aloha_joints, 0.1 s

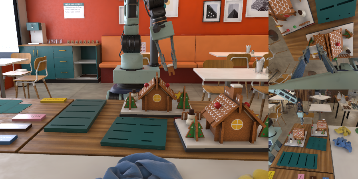R joints 3 5 23 118 14 53 13, 392 191 232, 1 25 -97, -2 -97 -25, 27. Torso joints 352. Base. Camera 1453 90 382, -97 -5 -24, -5 100 -1
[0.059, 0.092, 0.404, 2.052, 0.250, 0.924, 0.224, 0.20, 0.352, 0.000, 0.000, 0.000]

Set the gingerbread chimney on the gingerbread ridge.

[0.157, 0.023, 0.341, 2.100, 0.355, 0.984, 0.017, 0.00, 0.352, 0.000, 0.000, 0.000]
